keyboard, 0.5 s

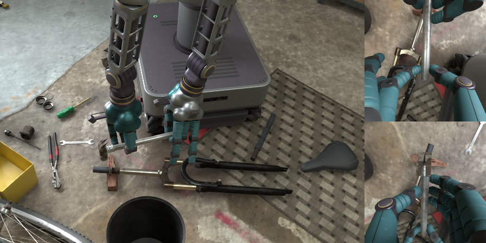R -128 1202 897, 1 100 -3, -36 3 93, 16, tips 0 -25 232, 37 21 234, 0 20 234, -37 19 235. L 40 1206 954, -24 97 -10, -36 0 93, 14, tips 0 23 231, 37 -124 232, 0 -19 233, -37 -135 229. Camera 1402, 5 76 65, 100 -7 0

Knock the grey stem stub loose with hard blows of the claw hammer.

R> a1 r15 s1 k2 j4 x15 L> x14
